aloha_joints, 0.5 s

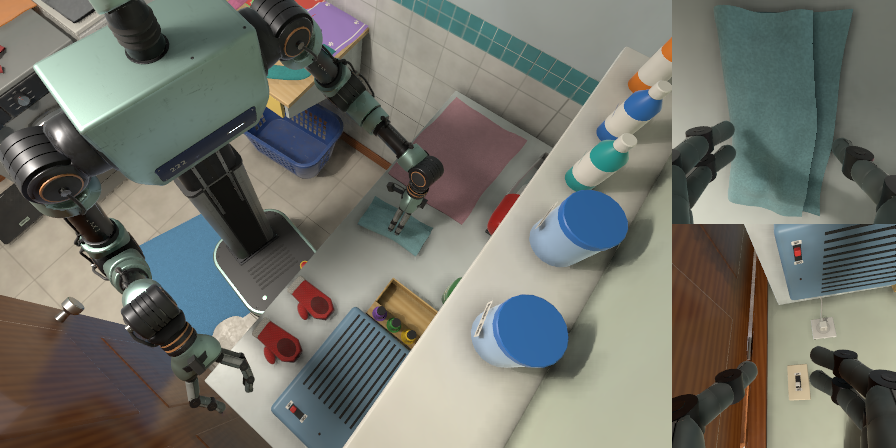R joints -4 12 137 7 -83 -81, 511 -260 1211, 77 0 -64, 0 100 0, 45, tips 0 -32 145, 12 31 146, -12 30 146. L joints -4 29 85 41 -80 -76, 397 374 904, 3 -20 -98, -31 93 -20, 84, tips 0 51 146, 12 -51 147, -12 -50 147. Torso joints 938. Base. Camera 617 -85 2033, -28 24 -93, 65 76 0
[-0.071, 0.508, 1.484, 0.723, -1.402, -1.328, 0.67, 0.000, 0.051, 0.146, 0.012, -0.051, 0.147, -0.012, -0.050, 0.147, -0.064, 0.207, 2.390, 0.123, -1.444, -1.419, 0.36, 0.000, -0.032, 0.145, 0.012, 0.031, 0.146, -0.012, 0.030, 0.146, 0.938, 0.000, 0.000, 0.000]

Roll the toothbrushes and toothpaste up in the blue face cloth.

[-0.047, 0.433, 1.461, 0.666, -1.399, -1.336, 0.67, 0.000, 0.051, 0.146, 0.012, -0.051, 0.147, -0.012, -0.051, 0.147, -0.064, 0.208, 2.390, 0.124, -1.443, -1.418, 0.36, 0.000, -0.032, 0.145, 0.012, 0.031, 0.147, -0.012, 0.031, 0.146, 0.938, 0.000, 0.000, 0.000]
